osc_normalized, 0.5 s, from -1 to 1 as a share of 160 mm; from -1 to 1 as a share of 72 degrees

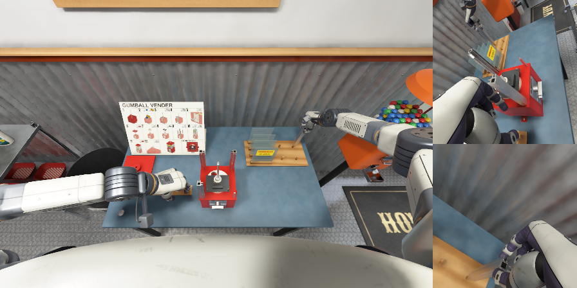R 678 -447 178, 1 0 -100, 100 -1 1, 7, tips 15 30 124, 16 60 126, 7 43 67, -9 40 59, -21 39 54. L 313 128 270, -1 0 -100, -50 87 0, 20, tips 15 -23 124, 15 -71 125, 6 -44 74, -10 -40 66, -21 -39 59. Base. Head 0 56. Camera 121 0 865, 56 0 -83, 0 -100 0

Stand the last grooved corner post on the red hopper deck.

[-0.421, 0.274, 0.246, -0.005, 0.005, 0.195, 1.00, 0.000, 0.000, 0.000, 0.000, 0.000, 0.000, 0.001, 0.007, -0.020, -0.006, 0.006, -0.004, -0.002, 0.005, -0.006, 0.003, 0.001, -0.002, 0.000, 0.000, 0.000, 0.59, 0.000, 0.000, 0.000, 0.000, 0.000, 0.000, 0.000, 0.000, 0.000, 0.000, 0.000, 0.000, 0.000, 0.000, 0.000, 0.000, 0.000, 0.000, 0.000, 0.000]
